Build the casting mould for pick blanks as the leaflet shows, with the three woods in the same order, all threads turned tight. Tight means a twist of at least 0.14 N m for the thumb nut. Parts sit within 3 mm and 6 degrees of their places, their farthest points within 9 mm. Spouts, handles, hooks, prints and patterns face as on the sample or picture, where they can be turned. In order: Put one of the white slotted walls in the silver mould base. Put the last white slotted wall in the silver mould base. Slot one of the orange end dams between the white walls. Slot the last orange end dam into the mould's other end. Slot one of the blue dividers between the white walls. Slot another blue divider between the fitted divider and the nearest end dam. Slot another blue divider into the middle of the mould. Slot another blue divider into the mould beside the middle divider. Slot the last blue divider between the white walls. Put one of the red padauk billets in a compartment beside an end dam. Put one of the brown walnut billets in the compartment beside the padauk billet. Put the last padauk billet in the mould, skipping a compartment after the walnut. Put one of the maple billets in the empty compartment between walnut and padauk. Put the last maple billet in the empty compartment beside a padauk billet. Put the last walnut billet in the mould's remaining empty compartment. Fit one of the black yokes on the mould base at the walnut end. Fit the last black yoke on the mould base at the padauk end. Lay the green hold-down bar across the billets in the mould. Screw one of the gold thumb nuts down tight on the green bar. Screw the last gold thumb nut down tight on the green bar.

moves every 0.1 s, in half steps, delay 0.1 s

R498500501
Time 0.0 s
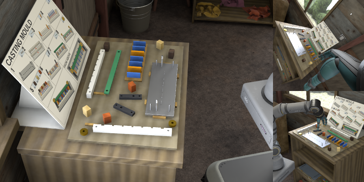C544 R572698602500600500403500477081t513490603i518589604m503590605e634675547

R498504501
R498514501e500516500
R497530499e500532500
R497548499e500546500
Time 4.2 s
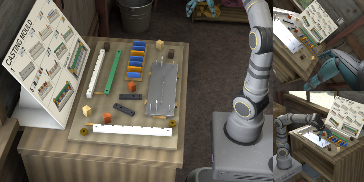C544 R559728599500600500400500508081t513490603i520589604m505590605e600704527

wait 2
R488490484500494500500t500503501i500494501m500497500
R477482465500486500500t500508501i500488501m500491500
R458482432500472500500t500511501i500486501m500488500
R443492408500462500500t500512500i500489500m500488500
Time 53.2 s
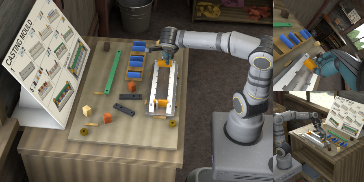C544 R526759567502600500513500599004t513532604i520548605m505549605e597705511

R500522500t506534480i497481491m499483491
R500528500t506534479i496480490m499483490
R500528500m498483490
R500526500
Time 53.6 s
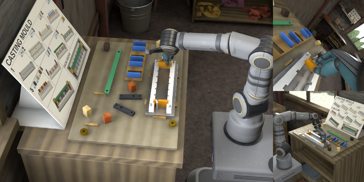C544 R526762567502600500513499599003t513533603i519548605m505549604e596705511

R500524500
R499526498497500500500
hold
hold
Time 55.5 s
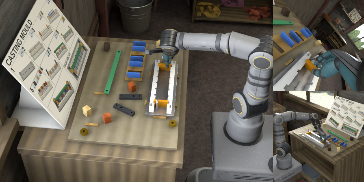C544 R526760567502600500513500599012t513528604i521552605m505552604e597705511

R437414516
R403444524501496502500i499501500m500500501
R378478533t500499501m500500501
R373504533501498504500
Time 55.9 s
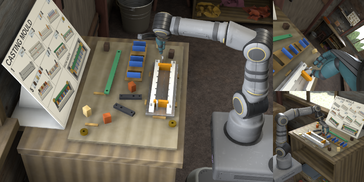C544 R517745569502600500511500599015t512526604i520553605m506554605e591704523

R391546527
R420580519500498503500
R454590511e466524535
R481576504501498502500e488512521
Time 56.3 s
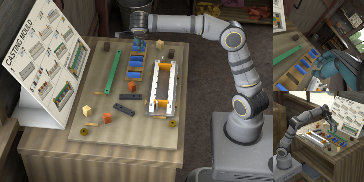C544 R498750574501600500510500599016t512525605i520554605m506554605e575712542

R496546501
hold
hold
R498500501
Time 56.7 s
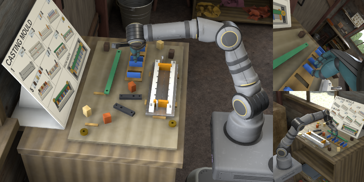C544 R496760574500600500510500600016t512525605i520554605m506554605e574713545

hold
R498502501
R500512500
R500522500
R498528501
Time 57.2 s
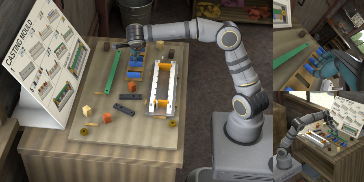C544 R495762574500600500509500600016t512525605i520554605m506554605e574713545

R498528501
R498520501
hold
hold
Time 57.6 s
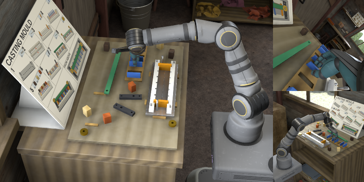C544 R495766574500600500509500600016t512525605i520554605m506554605e574714545

hold
Rt500502500m500499500
R500500500t500506500i500495500m500495500
Rm500495500
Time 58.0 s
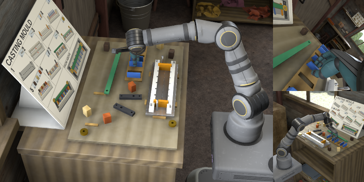C544 R495766574500600500510500600015t512526605i520554605m506553605e574714546

Rt500506500i500495500m500495500
Rt500506500i500495500m500495500
Rt500506500i500495500m500495500
Rt500501500i500494500m500498500
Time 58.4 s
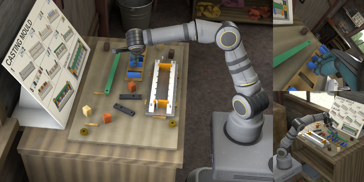C544 R495766574500600500510500600003t512532605i520548606m506547606e574714545

Rt501508497i499497499m499497498
Rt502514494i499495497m499495496
Rt502520492i498494496m499493496
R500492500t502518492
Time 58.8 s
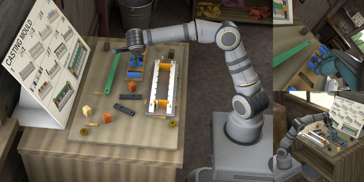C544 R495766574500600500510500600001t513533605i520547606m505547605e574714545

R500472500t502517493i498492497m500492496
R504450495
R517434473500500497500t502516494
R533432444498500494500
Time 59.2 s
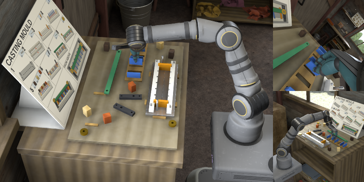C544 R496761574500600500510500600000t513534604i520547605m506547605e574713545

R549450415499500491500
R559474398499502488500
R564492391498502487500
R565500388498502487500
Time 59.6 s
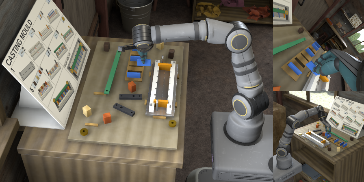C544 R505753559505600500510500600000t513534605i520547605m506547605e580708537

R566500390498502487500
R564502394498502487500
R551512418499502488500
R534522445
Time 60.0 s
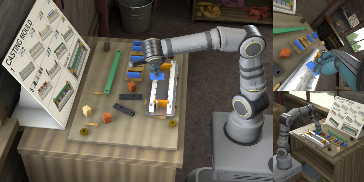C544 R516753539513599499511500599000t513534605i520547605m506547605e587705525

R516520474499500496500
hold
hold
hold
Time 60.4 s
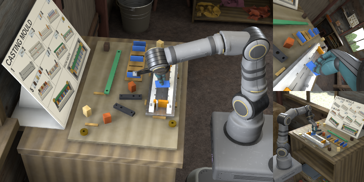C544 R520756534515599499511499599000t513534605i520547605m506547605e589705522

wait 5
R499502498502498499500
R499504498503496498500
R499504498503496498500
R499504498504496499500
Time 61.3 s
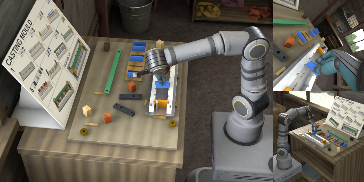C544 R520756534516599500509498600000t513534605i520547605m506547605e589705522

R499506498
R500508500
R498510501
R498508501
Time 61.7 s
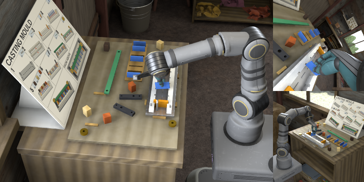C544 R520757534516599502508497600000t513534605i520547605m506547605e589705522

R496506501
R494504502500500503500
R498504501500500510500
R503504500502500516500
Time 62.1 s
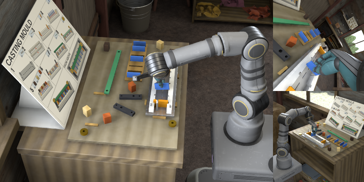C544 R519758534515599502508497600000t513534605i520547605m506547605e588705523

R506506501503500518500e540498446
R506506501501500514500
R504506502500500510500
hold
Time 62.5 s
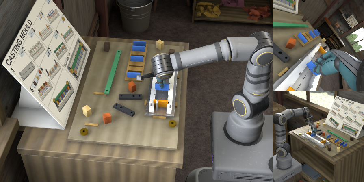C544 R520759534506600503509496600000t513534605i520547605m506547605e594704515

hold
R498500501
hold
R498502501
R500510500501500502500
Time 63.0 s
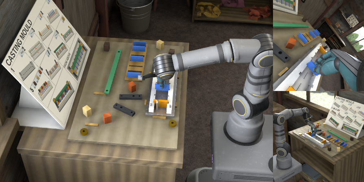C544 R520760534504600503508497600000t513534605i520547605m506547605e596705513

R501520502501500504500
R501524502501500504500
R501524502
hold
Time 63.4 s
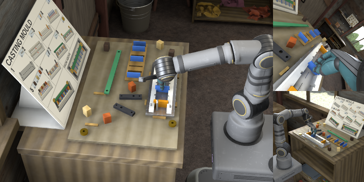C544 R520762534502600504509496600000t513534605i520547605m506547605e597705512

hold
R498504501500500500500
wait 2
R498502501t501512496i499494498m499494498
R498500501t500504499i500498499m500498499
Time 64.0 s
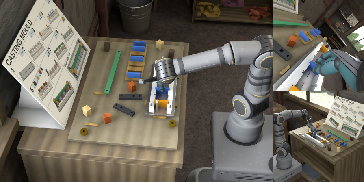C544 R520764534502600504509496600000t513534605i520547605m506547605e597705512

Rt500499500i500501500m500501500
R498498501t500499500i500501500m500501500
R497478502t500498500i500502500m500502500
R491458509t500498500i500502500m500502500
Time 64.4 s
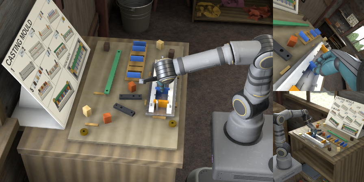C544 R520763534502600504509496600004t512532605i520549606m506548605e597705512

R468454531498500501500t500494500i500505500m500505500
R440464556i500503500m500503500
R416480579496500501500m499502500
R408492587
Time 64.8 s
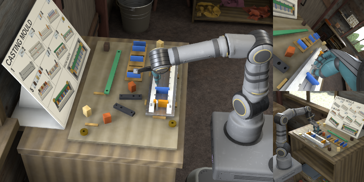C544 R513756540501600503508497600013t512527605i520552605m506552605e593704518

R406502588497502502500
R409510582497502502500
R432522562
R458532538
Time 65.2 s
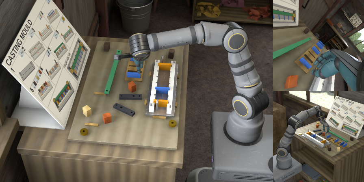C544 R497756555501600500510500600014t512526605i520552605m505552605e576710538

R482526516
R494514505
hold
hold
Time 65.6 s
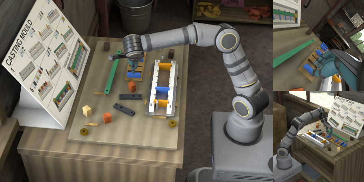C544 R494760558501600500509500600014t512526605i520552605m505552605e571713542

hold
R500512500
R500522500498500501500
R498530501
R498528501
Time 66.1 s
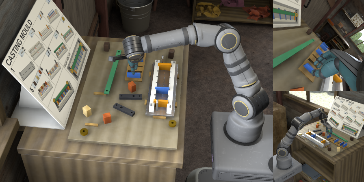C544 R494762558500600500509500600014t512526605i520552605m505552605e571713542

R498520501
R500510500
hold
hold
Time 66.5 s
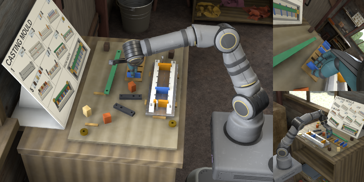C544 R493766558500600500509500600014t512526605i520552605m505552605e571713542

hold
Rt500507500i500495500m500495500
hold
Rt500508500i500494500m500494500
Rt500507500i500494500m500494500
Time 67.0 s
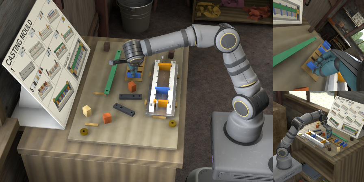C544 R493766558500600499509501600005t512531605i520548606m505548606e571713542

R500502500t500502500m500498500
Rt501509497i499497498m500497498
Rt502515494i498495497m499495496
R498502501t502520491i498493496m499493495
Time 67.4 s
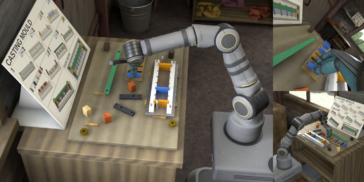C544 R494766558500600500509500600002t512532606i520547606m505547606e571713542

R500498503t502518492i498491496
R500494503t502516493m500492496
R500484500
R500466500e503500500
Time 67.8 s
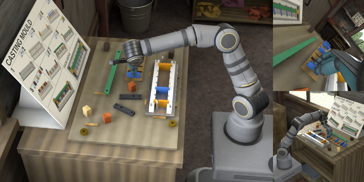C544 R493766558500600499509501600000t512534604i520547605m505547605e571713542

R509448489e508494494
R523432471500502497500
R541436448500502493500
R556458427499500488500
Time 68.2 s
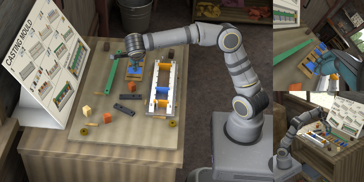C544 R496756555501600500510500600000t512534604i520546605m506547605e573712541

R566482414498500487500
R572496408499500486500
R572500408499502486500
R570500409498502487500
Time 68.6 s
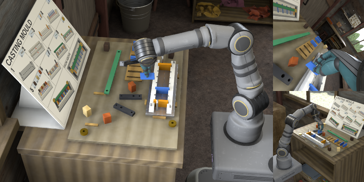C544 R508753540508600499510500600000t512534604i520546605m506547605e579708533

R561506424499502488500
R543516447499500491500
R523520471
R509514489
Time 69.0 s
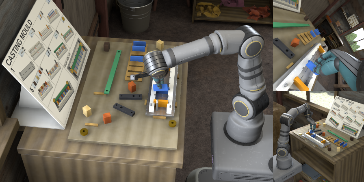C544 R518755527514599499510499599000t512534604i520546605m506547605e585705526

hold
R498502501
hold
hold
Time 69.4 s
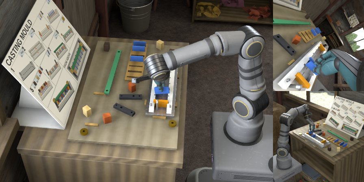C544 R519756526515599499510500599000t512534604i520546605m506547605e586705525

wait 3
R500502500502504499500
R499506498505506496500
R497508500505506496500e477506522
R497510500e485504516
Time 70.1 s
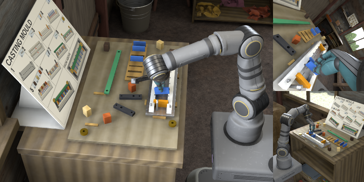C544 R519756526516599499512499599000t512534604i520546605m506547605e584706526

R498508501e494502509
R500508500
R497506502498500501500
R494504502500500503500
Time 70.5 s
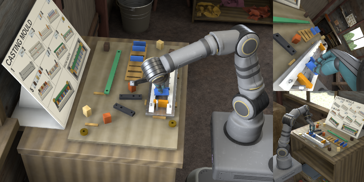C544 R519758525516599500513497599000t512534604i520546605m506547605e582706528

R498504501500500510500
R503504500502500516500t504516494
R507506500501500519500
R504506499502500516500
